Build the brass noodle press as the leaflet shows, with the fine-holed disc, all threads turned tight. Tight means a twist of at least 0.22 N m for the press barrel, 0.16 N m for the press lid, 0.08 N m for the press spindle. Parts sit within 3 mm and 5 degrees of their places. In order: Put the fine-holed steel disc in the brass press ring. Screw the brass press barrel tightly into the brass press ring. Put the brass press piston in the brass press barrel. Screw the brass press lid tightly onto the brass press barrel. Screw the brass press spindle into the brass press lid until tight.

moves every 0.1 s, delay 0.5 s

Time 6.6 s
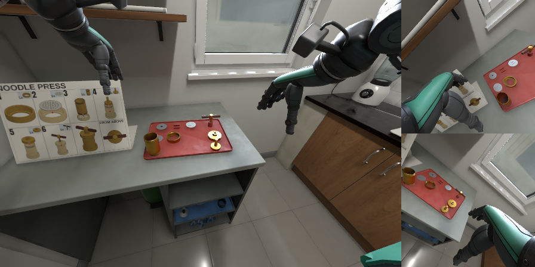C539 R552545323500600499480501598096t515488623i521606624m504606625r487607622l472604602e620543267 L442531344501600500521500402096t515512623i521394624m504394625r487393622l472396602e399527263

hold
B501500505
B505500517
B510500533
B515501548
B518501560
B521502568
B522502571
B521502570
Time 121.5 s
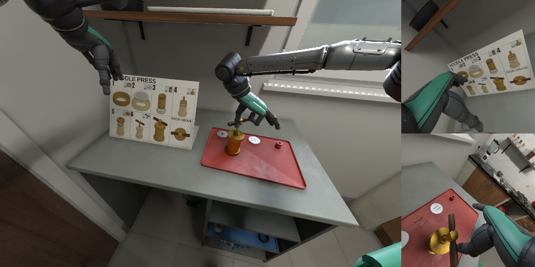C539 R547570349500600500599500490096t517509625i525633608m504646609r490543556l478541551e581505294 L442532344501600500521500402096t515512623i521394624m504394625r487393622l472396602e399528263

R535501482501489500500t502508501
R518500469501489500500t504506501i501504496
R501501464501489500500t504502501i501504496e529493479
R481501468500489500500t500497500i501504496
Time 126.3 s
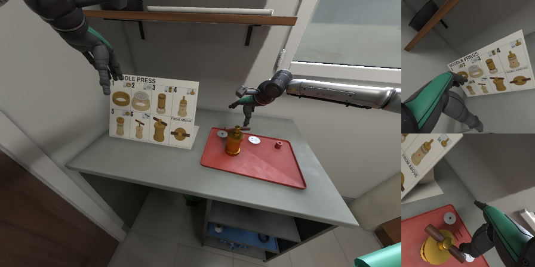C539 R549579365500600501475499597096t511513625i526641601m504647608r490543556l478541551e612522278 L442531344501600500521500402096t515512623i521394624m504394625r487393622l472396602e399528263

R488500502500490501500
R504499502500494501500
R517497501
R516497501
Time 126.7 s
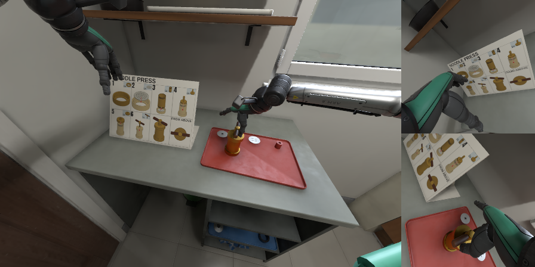C539 R538580354500600500460500592096t510512625i526641601m504647608r490543556l478541551e613521277 L442531344501600500521500402096t515512623i521394624m504394625r487393622l472396602e399528263

R506498500500500500500
hold
hold
hold
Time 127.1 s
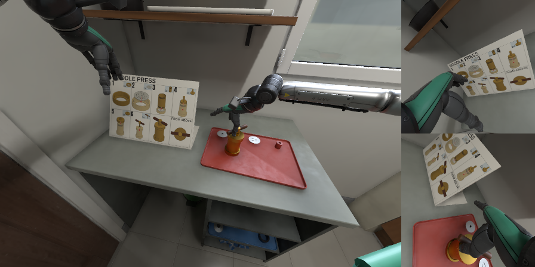C539 R533580354500600500448500585096t510512625i526641601m504647608r490543556l478541551e611521279 L442531344501600500521500402096t515512623i521394624m504394625r487393622l472396602e399528263

R504499500t505510500i499487512m501477513r500497510l501498509
R509499500i498457525m502451517
R513499501i498456522m502453513
R515498501i499468511l500500502
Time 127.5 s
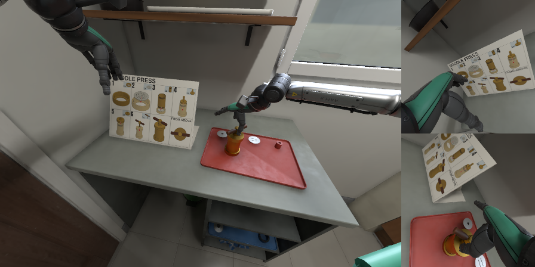C539 R537579355500600500448500585096t510512625i526641601m504647608r490543556l478541551e613522277 L442531344501600500521500402096t515512623i521394624m504394625r487393622l472396602e399528263

R512498501i500482502m500489500
R508499500i500487500m500490500
R504500500i500488500m500488500
Ri500489500m500488500
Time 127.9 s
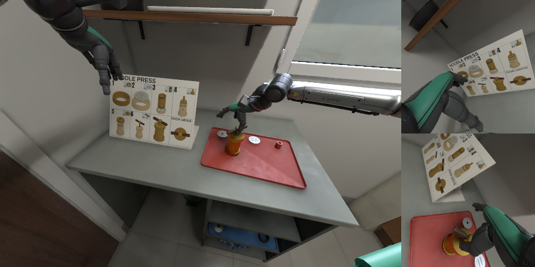C539 R538579355500600500448500585090t514519625i525625614m505623622r490540564l479539558e613523277 L442531344501600500521500402096t515512623i521394624m504394625r487393622l472396602e399528263

Ri500489500m500488500
Ri500495500m500489500
Ri500495500m500495500
Rt500499500i500499500
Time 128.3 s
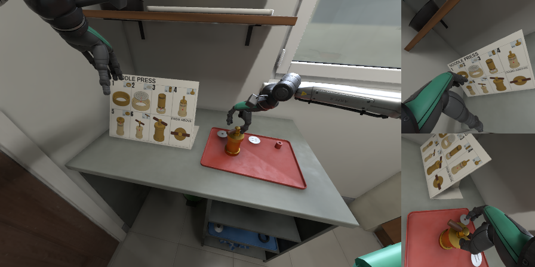C539 R543578355500600500448500585051t515521625i524585625m506590625r490540566l479539560e616524274 L442531344501600500521500402096t515512623i521394624m504394625r487393622l472396602e399528263

Rt500506498i500496499m500498499r500500499l500500499
Rt499500500i500499500m500498500r500501500l501500500
Rt500504500i500497500m500497500l500500499
R499500498500501500500t500502501i500496501m500497501r500500501l500500501
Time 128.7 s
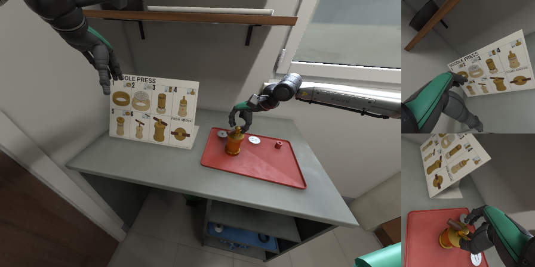C539 R544579355500600500448500585039t515522625i524575625m506576625r490540566l479539560e616524274 L442531344501600500521500402096t515512623i521394624m504394625r487393622l472396602e399528263

R499500498500503499500t500504500i500495500m500495500
R499499498500504499500t500504500i500494500m500495500
R499499498500504500500t500504500i500494500m500495500
R499499499500504500500t500504500i500494500m500495500l500500499
R500500499500504500500t500504500i500494500m500495500
R500500499500504500500t500504500i500499500m500495500
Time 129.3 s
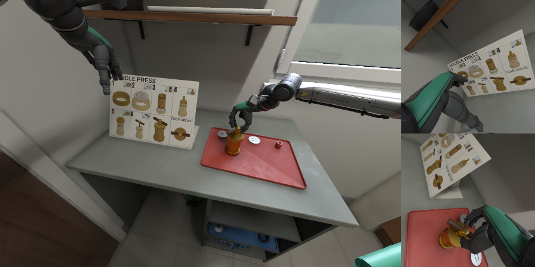C539 R543579355500600500448500585031t515525624i524570626m506572625r490540566l479539559e616524274 L442531344501600500521500402096t515512623i521394624m504394625r487393622l472396602e399528263

R500500499500504500500t500504500m500495500
R500502500500504500500t500504499i499494499m500497499r500500499
R500504500500504500500t501514495i498488496m500493496r500500497l501500498
R500507499500505500500t502521492i498486495m499491495
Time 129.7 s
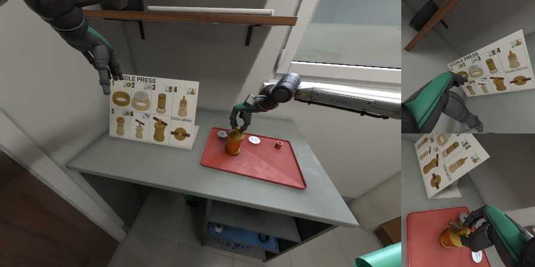C539 R543578354500600500453500588020t515530624i524564626m506566625r490540566l479539560e616524274 L442531344501600500521500402096t515512623i521394624m504394625r487393622l472396602e399528263

R501509499499507500500t503523491i497486495m499490495r500500497l501501497
R501508499499514500500t504525490i497486495m499490496r500500497
R501507500499520500500t505526489i497486495m500489495r500500497l501500498
R501507500499524500500r500500497l500500498
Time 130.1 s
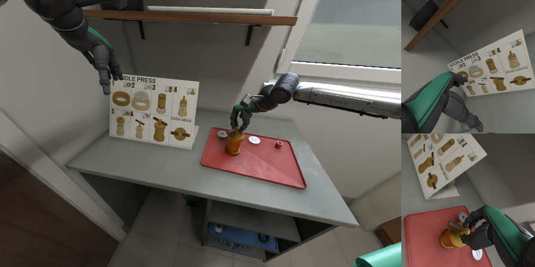C539 R543579354500600500459500591015t515532625i524562626m506562626r490540566l478539559e615524274 L442531344501600500521500402096t515512623i521394624m504394625r487393622l472396602e399528263

R501507500499525500500r500500497l500500498
R501507500499525500500
R501506500499524499500m499488495r500501497l500501498
R501506500498524499500
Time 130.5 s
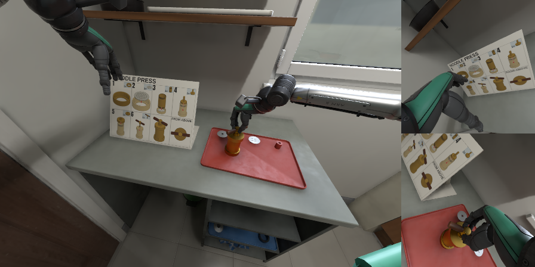C539 R543579355500600501470499595012t514533624i524560626m506561624r490540563l479540556e615523276 L442531344501600500521500402096t515512623i521394624m504394625r487393622l472396602e399528264

R501507500498525500500
R501507500499525500500i497485494r500501499l500501498
R501507499499525500500
R502506499499525500500
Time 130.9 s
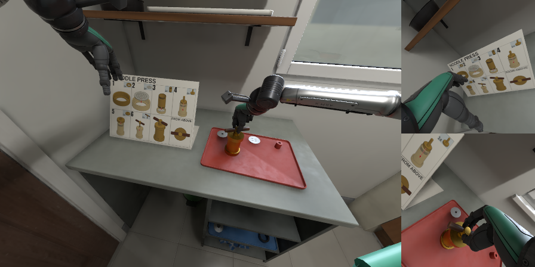C539 R543579355500600501504499600012t514534624i524560626m507561624r490540559l479540554e611521279 L442531344501600500521500402096t515512623i521394624m504394625r487393622l472396602e399528264

R502506499498523500500t507526490i497486495r499501499
R502507499498518500500
R502506499499513500500
R502506498499510500500
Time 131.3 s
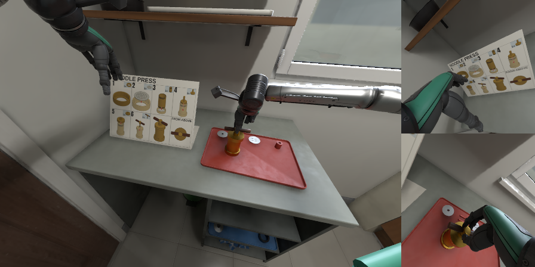C539 R543579355500600501538499592012t514533623i524560625m506561624r490541557l478541552e605519285 L442531344501600500521500402096t515512623i521394624m504394625r487393622l472396602e399528264

R501500500500500500500
Rt509526489r500501500
hold
hold
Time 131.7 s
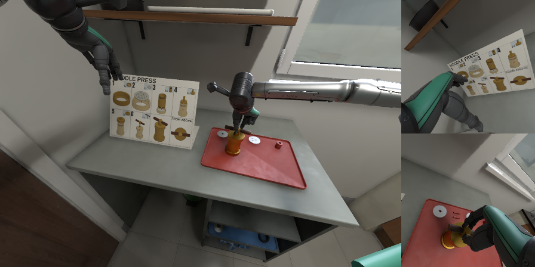C539 R543579355500600501565499576012t512533623i525559625m506562624r490542556l478542551e599518290 L442531344501600500521500402096t515512623i521394624m504394625r487393622l472396602e399528263

R499501501
Rt507524490i497487495m499489495
Rt503511497i498494498m500495498
R500500501t499500500i500501500m500501500
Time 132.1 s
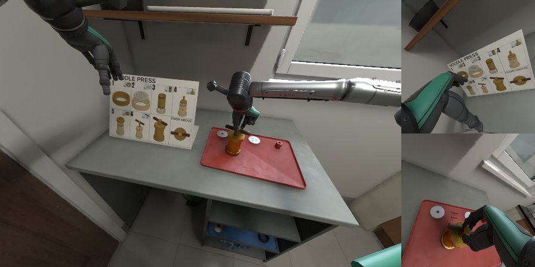C539 R543579355500600501567499574012t513533624i525559625m506561624r490542556l478542551e598518290 L442531344501600500521500402096t515512623i521394624m504394625r487393622l472396602e399528263

R500499501t500499500
R500498500t500499500i500502500m500502500
R500493500t501499500i500502500m500502500
R500485499t501497500i500504500m500504500
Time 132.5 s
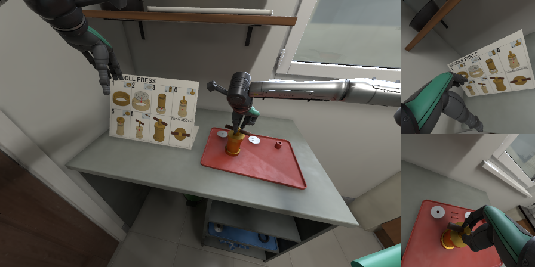C539 R543579355500600501567499574012t514533624i525559625m506561624r490543556l478542551e598518291 L442531344501600500521500402096t515512623i521394624m504394625r487393622l472396602e399528263

R501476490500506500500t501490500i500510500m500510500r500498503l500498504
R503468478500515500500t501487500i500514500m500513501r500497504l500499503
R504467465500524500500t501490500i499511500m500509501r500498506l501498506e497484496
R505470456499528500500l501499503e495473492
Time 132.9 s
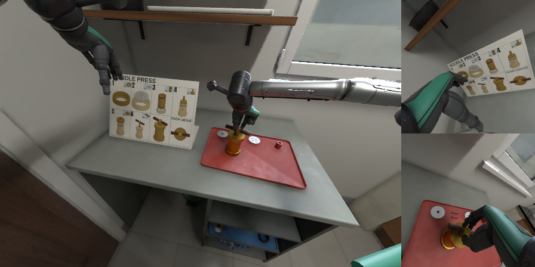C539 R543579355500600501568499574017t513530624i525561626m506563625r490543556l478542551e598517290 L442531344501600500521500402096t515512623i521394624m504394625r487393622l472396602e399528263

R505475454499529500500l500500502e495469489
R505478457499527500500r500500502l500500502e495471488
R504482468499519500500r500500502l501499502e497478489
R503486480499510500500r500500502l501499503e498484491
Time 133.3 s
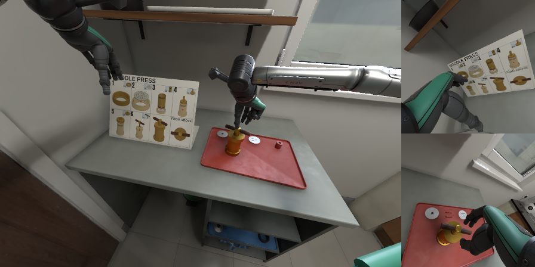C539 R544568349500600502578499563039t514520624i525573626m506575625r490540559l478540554e598515289 L442531344501600500521500402096t515512623i521394624m504394625r487393622l472396602e399528263

R501493491499504500500r500500502
R500497497
hold
hold
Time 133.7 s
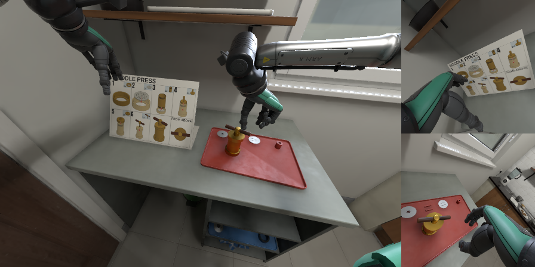C539 R546557330500600502596500527045t515517624i524577626m506576626r490540564l478539558e596501284 L442531344501600500521500402096t515512623i521394624m504394625r487393622l472396602e399528263

hold
hold
hold
hold
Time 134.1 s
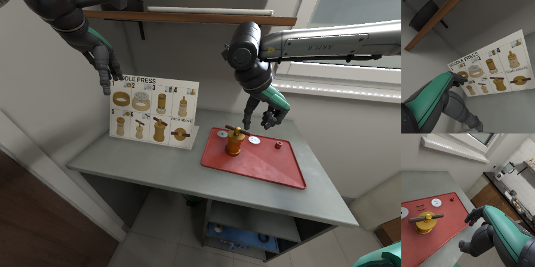C539 R546555328500600501597500523045t515517624i524577626m506576626r490540566l479539560e596499283 L442532344501600500521500402096t515512623i521394624m504394625r487393622l472396602e399528263

hold
hold
hold
hold
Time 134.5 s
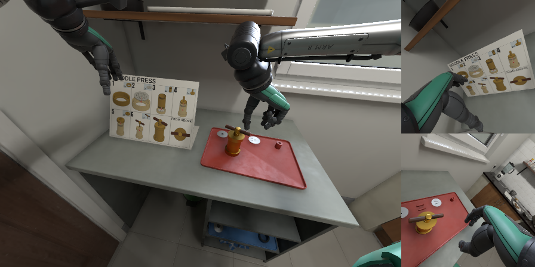C539 R546555328500600501597500523045t515517624i524577626m506576626r490540566l479539560e596499283 L442532344501600500521500402096t515512623i521394624m504394625r487393622l472396602e399528263

hold
hold
hold
hold
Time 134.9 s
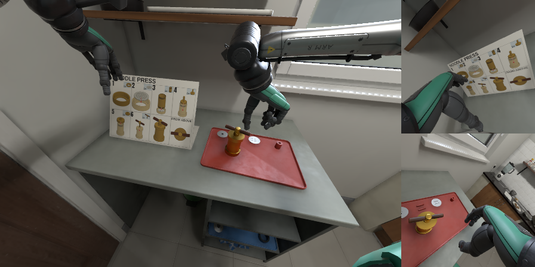C539 R546555328500600501597500523045t515517624i524577626m506576626r490540566l479539560e596499283 L442532344501600500521500402096t515512623i521394624m504394625r487393622l472396602e399528263

done
